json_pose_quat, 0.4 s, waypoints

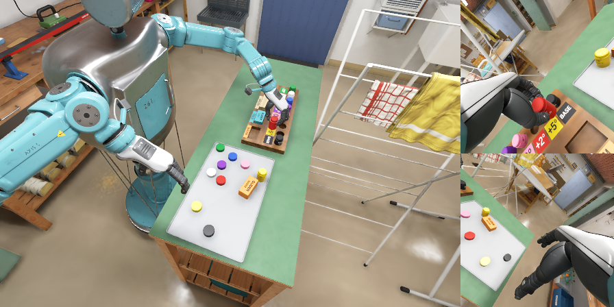R 369 -330 308, 0 0 -100, 100 0 0, 96, tips 15 -12 123, 21 106 124, 4 106 125. L 576 176 133, 0 0 -100, -98 19 0, 28, tips 15 -25 124, 24 -68 126, 6 -67 125. Base. Camera 602 -576 797, -17 60 -78, 95 32 4
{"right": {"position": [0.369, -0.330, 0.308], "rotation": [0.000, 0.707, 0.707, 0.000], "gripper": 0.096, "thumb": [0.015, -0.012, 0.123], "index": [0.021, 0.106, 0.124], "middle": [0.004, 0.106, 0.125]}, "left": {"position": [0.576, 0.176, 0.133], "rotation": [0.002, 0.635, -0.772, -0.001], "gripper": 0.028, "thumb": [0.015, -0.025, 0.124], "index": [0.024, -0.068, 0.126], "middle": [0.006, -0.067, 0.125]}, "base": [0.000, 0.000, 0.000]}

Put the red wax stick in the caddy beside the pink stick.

{"left": {"position": [0.613, 0.257, 0.107], "rotation": [0.000, 0.636, -0.772, 0.000], "gripper": 0.013, "thumb": [0.018, -0.049, 0.116], "index": [0.022, -0.054, 0.122], "middle": [0.006, -0.056, 0.121]}}
